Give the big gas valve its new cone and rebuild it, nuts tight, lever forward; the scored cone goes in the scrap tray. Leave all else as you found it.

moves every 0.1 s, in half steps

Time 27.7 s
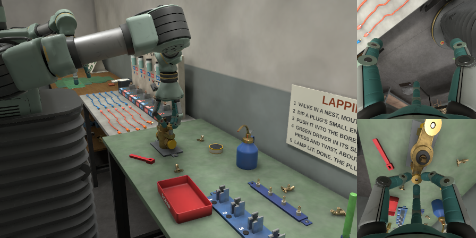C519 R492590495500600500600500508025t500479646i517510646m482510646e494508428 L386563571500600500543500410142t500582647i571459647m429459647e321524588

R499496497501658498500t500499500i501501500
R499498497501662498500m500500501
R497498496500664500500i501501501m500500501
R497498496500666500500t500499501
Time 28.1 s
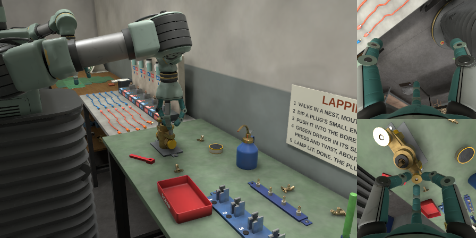C519 R492590494500600500571500429027t500479646i519511646m481511647e495512426 L386563571500600500543500410142t500582647i571459647m429459647e321524588

R499496497500666500500
R499498497500666500500
R499498497501664498500
R499498497501664498500
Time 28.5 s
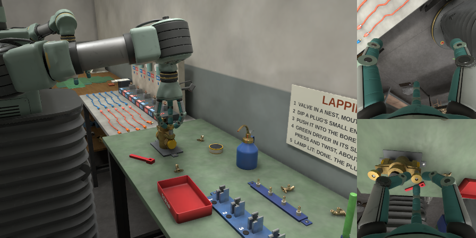C519 R492589495500600500501500400028t500478647i519511647m481511647e495515426 L386563571500600500543500410142t500582647i571459647m429459647e321524588

R499498497501664498500
R499498497500666500500
R499498497500666500500
R499498497500666500500
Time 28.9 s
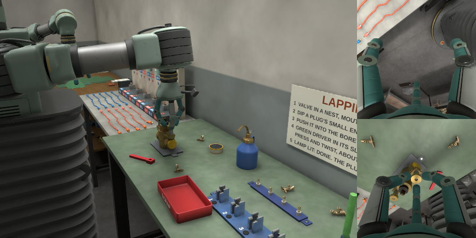C519 R492590494500600500417500444028t500478647i519511647m481511647e496519425 L386563571500600500543500410142t500582647i571459647m429459647e321524588

R498498499500664500500
R499498497500664500500
R499498497500664500500
R499496497501666498500e502540501
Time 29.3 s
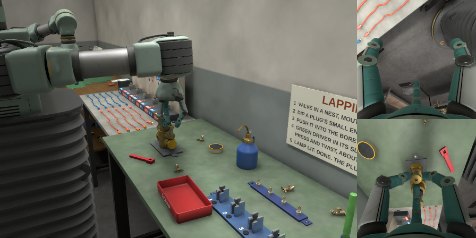C519 R492590494500600500404500528028t500478647i519511647m481511647e496523424 L386563571500600500543500410142t500582647i571459647m429459647e321524588

R498498499501666498500
R498500499500666500500
R499504497500664500500
R499508497500664500500
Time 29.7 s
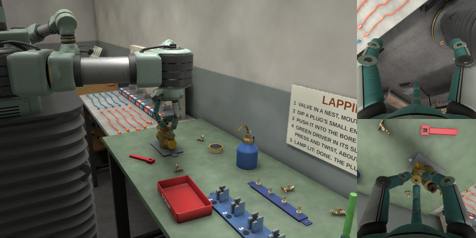C519 R492590495500600500451500587028t500478647i519511647m481511647e496530424 L386563571500600500543500410142t500582647i571459647m429459647e321524588

R499510497500656500500
R499508497501616498500
R499504497500568500500
hold
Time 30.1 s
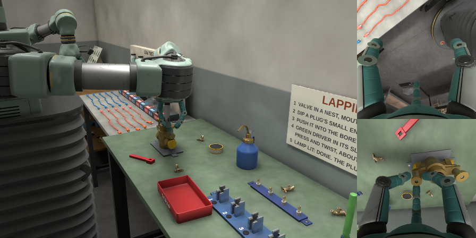C519 R492592494500600499520501598028t500478647i519511647m481511647e496536424 L386563571500600500543500410142t500582647i571459647m429459647e321524588

R499498497500510500500
hold
hold
hold
Rt500505500i496498500m504498500
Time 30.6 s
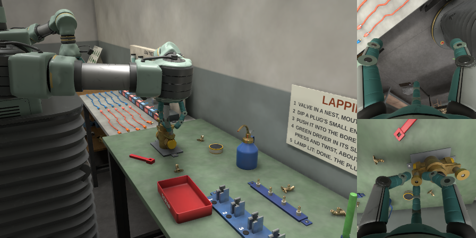C519 R492592494500600499523501597027t500478647i519511647m481511647e496536424 L386563571500600500543500410142t500582647i571459647m429459647e321524588

R499498497500494500500t500506500i495497500m505497500
R499498497500478500500t500506500i495497500m505497500
R499498497500456500500t500502499i499499499m502499499
R499498497500416500500t500507496i492495495m509495495
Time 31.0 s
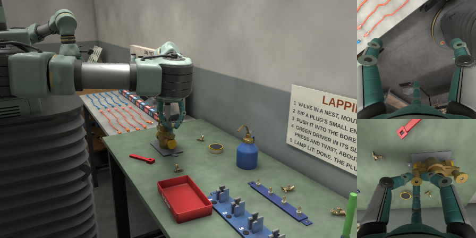C519 R492591494500600499509501600021t500482647i516509647m484509647e496535424 L386563571500600500543500410142t500582647i571459647m429459647e321524588

R499498497502380501500t500513494i485491491m516491491
R498498499502352501500t500516492i480489488m520488488
R498496499502340501500
R498496499500336500500i481490489
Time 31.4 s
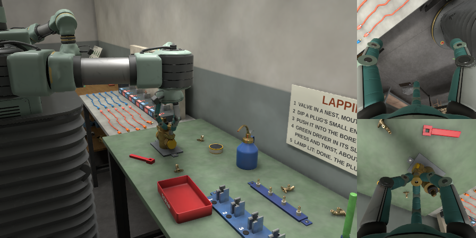C519 R492592494500600500447500585018t500483646i515508646m485509646e496531424 L386563571500600500543500410142t500582647i571459647m429459647e321524588

R499496497500334500500m519489489
R499496497500334500500
R497496496500334500500
R496496498500334500500
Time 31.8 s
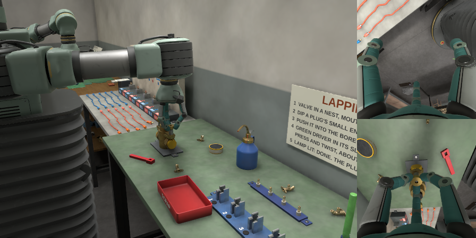C519 R492592494500600500400500502018t500483646i515508646m485509646e496524424 L386563572500600500543500410142t500582647i571459647m429459647e321524588

R496496498500334500500
R496496498500334500500
R497496496500334500500
R497496496500334500500
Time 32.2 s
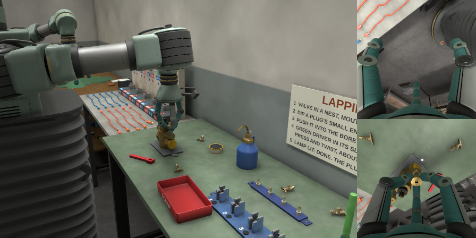C519 R492592495500600500435500424018t500483646i515508646m485509646e496519425 L386563571500600500543500410142t500582647i571459647m429459647e321524588

R497496496500334500500
R497496496500334500500
R497496496499334502500
R499496497499334502500
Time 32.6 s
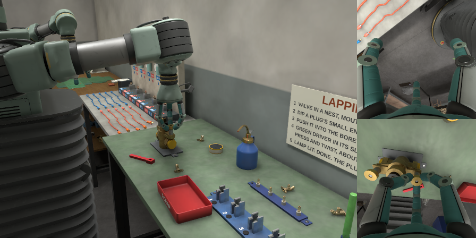C519 R492592495500600500507500400018t500483646i515508646m486509646e495515426 L386563572500600500543500410142t500582647i571459647m429459647e321524588

R499496497500334500500
R499496497500334500500
R499496497500334500500
R499496497500332500500
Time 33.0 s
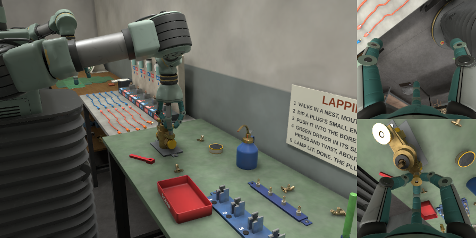C519 R492592495500600500588500452018t500484646i515508646m486509646e494512427 L386563571500600500543500410142t500582647i571459647m429459647e321524588

R499496497500332500500
R499496497500334500500
R499496497500342500500
R499496497500384500500
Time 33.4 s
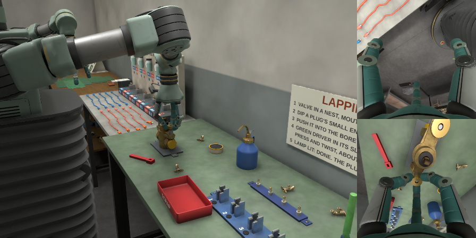C519 R492591494500600500593500536018t500484646i515508646m485509646e494509428 L386563571500600500543500410142t500582647i571459647m429459647e321524588

R499496497500430500500
hold
Rt500511495i486494494m512491493
hold
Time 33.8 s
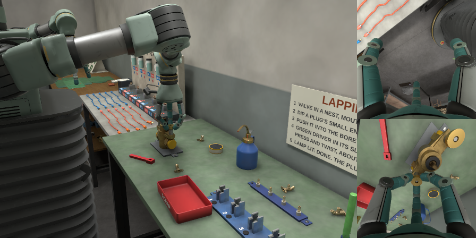C519 R492591494500600500584500555018t500483646i515509646m485509647e493508428 L386563571500600500543500410142t500582647i571459647m429459647e321524588

Ri486494493
Rt500508497i489495495m510493495
R499496497500502500500t500503499i496498499m504498499
R499494497500508500500t500499500i501500500m499500500
R499490497500528500500t500498500i502501500m498501500
R499488497500554500500t500497499i503502499m497501499
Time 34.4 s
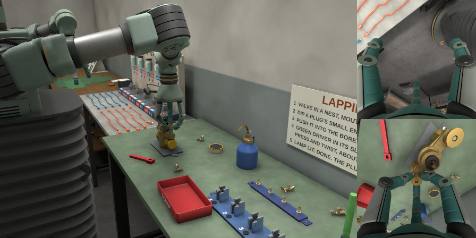C519 R492591494500600499586500551022t500481647i517509647m483510647e493508428 L386563571500600500543500410142t500582647i571459647m429459647e321524588

R499486497500592500500m498501499
R499488497500624500500t500498500
R499490497500648500500
R499494497500658500500
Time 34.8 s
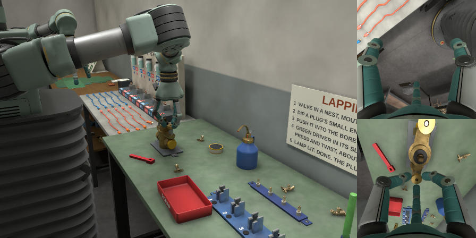C519 R492589495500600499600500508027t500479646i519511646m481511646e494508428 L386563571500600500543500410142t500582647i571459647m429459647e321524588

R499496497501662498500t500499500
R499498497501664498500e507528495
R499498497501666498500
R499498497500666500500
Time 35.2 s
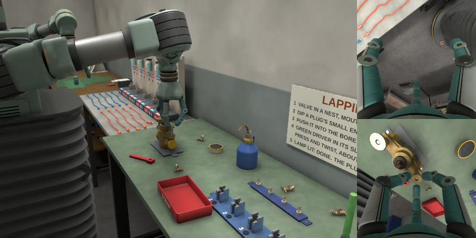C519 R492589495500600500562500422028t500478647i519511646m481511646e494511426 L386563572500600500543500410142t500582647i571459647m429459647e321524588

R499498497500666500500
R499498497500664500500
R499498497501664498500
R499498497501664498500
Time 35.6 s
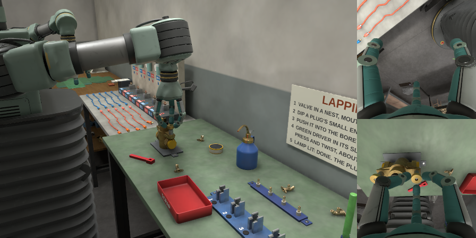C519 R492589494500600500479500402028t500478647i519511646m481511646e495515426 L386563571500600500543500410142t500582647i571459647m429459647e321524588

R497498496501666498500
R499498497500666500500
R498496499500666500500
R498498499500664500500
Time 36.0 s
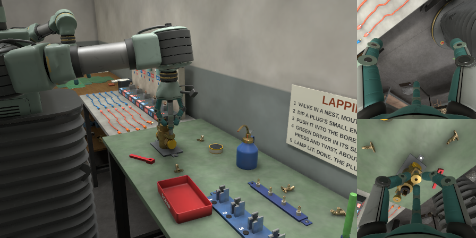C519 R492589494500600500411500454028t500478647i519511646m481511646e496519425 L386563571500600500543500410142t500582647i571459647m429459647e321524588

R499498497500664500500
R499498497500664500500
R499498497501666498500
R499498497500666500500
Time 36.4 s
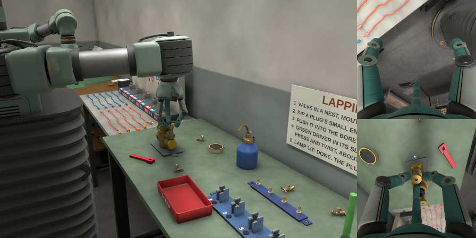C519 R492589494500600500404500529028t500478647i519511646m481511646e496524424 L386563571500600500543500410142t500582647i571459647m429459647e321524588

R499500497501666498500
R499504497500664500500
R499508497500664500500
R499510497500656500500
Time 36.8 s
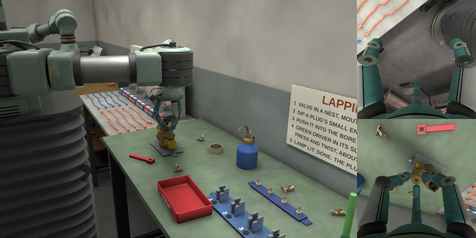C519 R492590494500600500472500596028t500478647i519511646m481511646e496530424 L386563571500600500543500410142t500582647i571459647m429459647e321524588

R499508497500616500500
R499504497501568498500
hold
R496498498500510500500
